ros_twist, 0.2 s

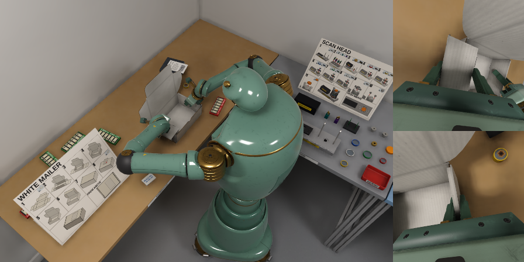R 506 -162 901, 51 4 -86, 8 -100 1, 9. L 485 68 932, 39 -40 -83, 7 -88 47, 68. Base. Camera -291 766 2301, 37 -46 -81, -78 -62 0

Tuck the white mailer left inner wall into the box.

right_twist: {linear: {x: 0.000, y: 0.000, z: 0.000}, angular: {x: 0.00, y: 0.00, z: 0.00}}
right_gripper: {position: 0.000}
left_twist: {linear: {x: -0.001, y: -0.004, z: -0.019}, angular: {x: 0.40, y: -0.09, z: 0.07}}
left_gripper: {position: 0.058}
cmd_vel: {linear: {x: 0.000, y: 0.000}, angular: {z: 0.00}}
